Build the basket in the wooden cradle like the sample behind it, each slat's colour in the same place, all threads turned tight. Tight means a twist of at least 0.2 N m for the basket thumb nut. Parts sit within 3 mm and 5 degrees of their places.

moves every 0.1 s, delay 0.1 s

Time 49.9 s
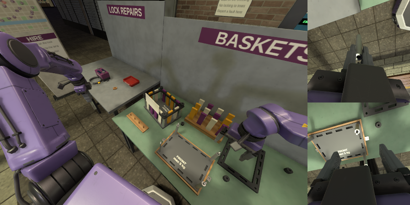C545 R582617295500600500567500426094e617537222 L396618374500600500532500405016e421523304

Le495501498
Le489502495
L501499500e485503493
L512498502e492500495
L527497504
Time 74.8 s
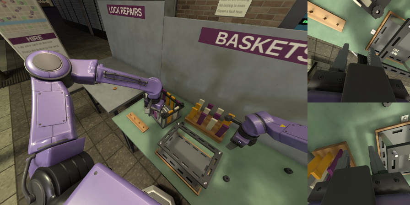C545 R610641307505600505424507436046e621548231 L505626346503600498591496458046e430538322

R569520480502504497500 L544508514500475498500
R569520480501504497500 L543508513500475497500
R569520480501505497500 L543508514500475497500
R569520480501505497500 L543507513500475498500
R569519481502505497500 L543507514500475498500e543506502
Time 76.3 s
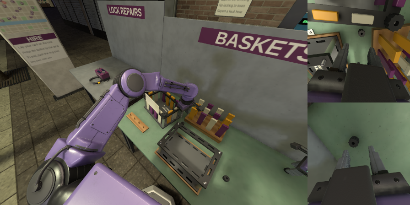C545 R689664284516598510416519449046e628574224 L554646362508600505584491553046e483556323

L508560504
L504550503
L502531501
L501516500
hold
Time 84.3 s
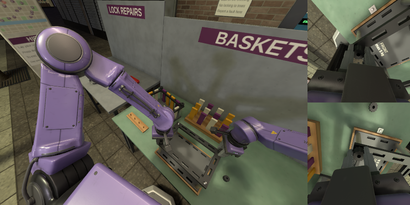C545 R585638298500600499453499412025e618545232 L510639312500600500598500481024e448528317

R501501500500558499500 L500501500500568499500
R501501500500558499500 L500501500500568499500e481528520
R501502500500558499500 L500501500500568500500
R501502500500559499500 L500501500500567500500e484528517
R501502500500559499500 L500501500499567500500
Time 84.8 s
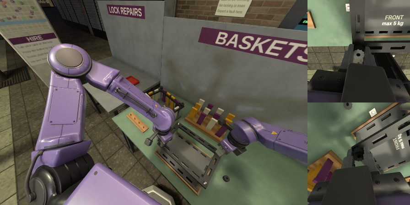C545 R586638298500600500403499475025e618545232 L511639312500600500539500408024e441538324

R501502500500559499500 L500501500499567500500
R501502500500558499500 L500501500500568500500e488524511
R501502500500558499500 L500501500500568500500
R501502500499558499500 L500501500499568500500
R501502500499559499500 L500501500499568500500e491523508
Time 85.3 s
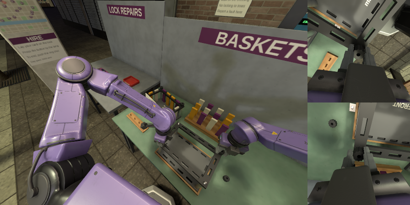C545 R586638299500600500417499555025e619545231 L511639312500600500447500415024e437548329

R500502500499559499500 L500501500500568500500
R500502500499559499500e498498502 L500501500500568500500e492523507
R500502500499558500500 L500502500500568500500
R500502500499558500500 L500502500500568500500
R500502500499558500500 L500502500500567500500e494521505
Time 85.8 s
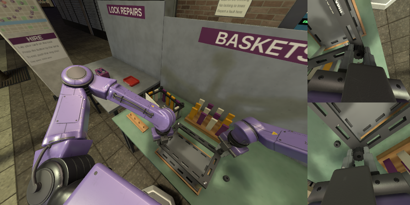C545 R586638299500600500485500599025e619545232 L511639312500600500400500496024e434556332

R500502500499558500500 L500502501500567500500
R500503500499558500500 L500502501500568500500
R500503500499559500500 L500502501500568500500e496518503
R500503500499559500500 L500502501500568500500
R500503500499556500500 L500502501500564500500e498518502
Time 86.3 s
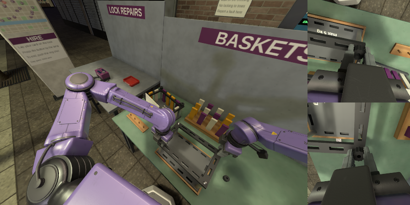C545 R586638299500600500563500577025e619545232 L510639312500600500440500580024e432564333

R500503500499540500500 L500502501500546500500
L500502500500526500500
hold
hold
hold
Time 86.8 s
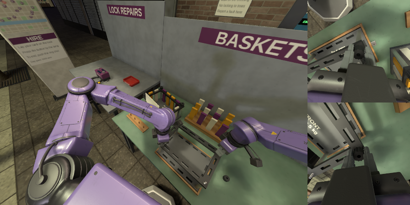C545 R586638299500600500590500543025e619545232 L510639312500600500487500599024e431566333

hold
R500503500499500501513 L500502500500499500513
hold
hold
hold
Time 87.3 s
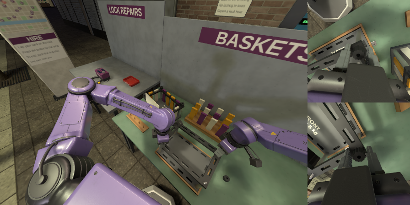C545 R586639298500600500590500543038e619545232 L510639312500600500487500599037e431567333

R500499499500488500500 L500499499500487500500
R500499499500467500500 L500499499500465500500
R500499500500447500500e498496501 L501499500500445500500e504487499
R500500500500436500500 L501500500500433500500
R500500500501432500500 L500500500500429500500e506484497
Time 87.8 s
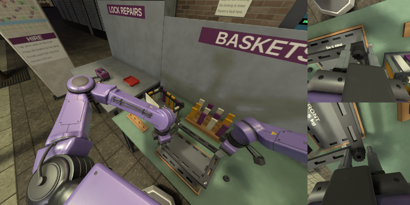C545 R586639298500600499568501573038e618545232 L510639311500600500449500586037e432563333

R500500500501431500500 L500500500500428500500
R500499500500431500500 L500499500500427500500e506482496
R500499500500431500500 L500499500500427500500
R500500500500431500500 L500499501500427500500e505483496
R500500500500431500500 L500500500500427500500
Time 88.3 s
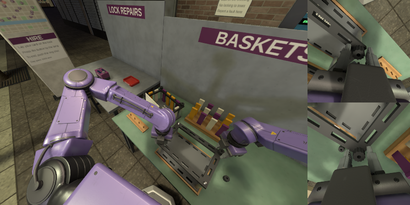C545 R586639298500600500486500599038e618545232 L510639312500600500401500511037e433557332

R500500500500431500500 L500500500499427500500
R500500500500431500500 L500500500499427500500e508479493
R500500500500431501500 L500500500500428500500
R500500500500431501500 L500500500500428501500e510478492
R500500500500431501500 L500499500500428501500
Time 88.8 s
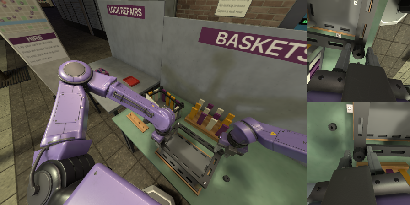C545 R586639298500600500406500534038e618545232 L510639312500600500449500414037e437546328

R500500500500431500500 L500499500500427500500e511477489
R500500500500430500500 L500499500500427500500
R500499500500430500500 L500500500500427500500e513476486
R500499500500431500500 L500500500500427500500
R500500500500431501500 L500500500500427500500e517474483
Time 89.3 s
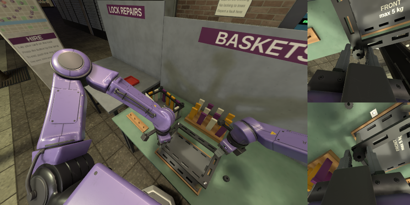C545 R586639298500600499420500440038e618545232 L510639312500600500548500412037e443536323

R500500500500431501500 L500500500500440500500
R500500500500431501500 L500500500500462500500
R500500500500431500500
R500500500500431500500
R500500500500431500500
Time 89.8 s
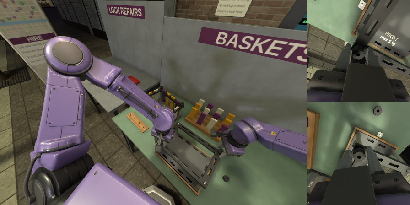C545 R586639299500600500496500400038e618545232 L510639312500600500591500459037e447530319

R500500500500431500500
R500500499500442500500
R500500499500463500500 L500500500500500500500
hold
hold
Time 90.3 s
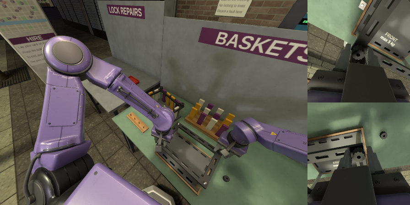C545 R586639298500600500575500434038e618545232 L510639312500600500591500459037e447530319

hold
hold
R500500500500500500462 L500500500500500500462
hold
hold
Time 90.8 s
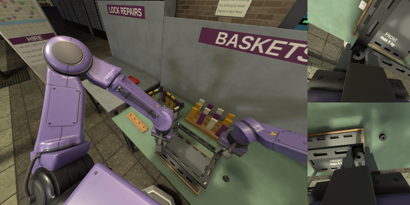C545 R586639298500600500577500436025e619545232 L510639312500600500591500459024e447530319

hold
R500500500500512500500 L500500500500511500500
R500500500500533500500e498498500 L500500499500531500500e490513510
R500500500500553500500 L500500499500550500500
R500500500500564500500 L499500499500561500500e483525517
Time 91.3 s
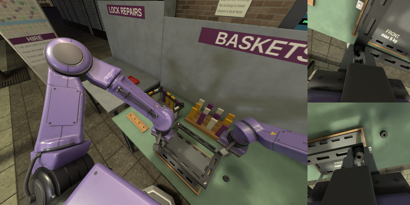C545 R585639298500600500563500422025e618545232 L510639312500600500582500443024e446531320

R500500500500568500500 L499500500500565500500
R500500500500569500500 L499500500500565500500
R500500500500569500500 L499500500500565500500e487524513
R500500500500569500500 L499500500500565500500
R500500500500569499500 L499500500500566500500e488525511
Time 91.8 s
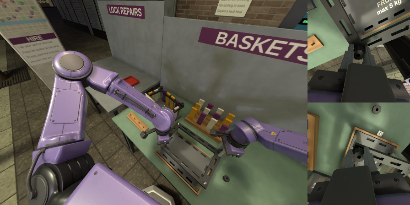C545 R585639298500600500462500407025e618545232 L510639311500600500495500400024e439543327

R500500500500569499500 L499500500500566500500
R501500500500569499500 L500500500500566500500e490523509
R501500500500569499500 L500500501500566500500
R501500500500569499500 L500500501500566500500
R501500500500570499500 L500500501500565500500e493520506
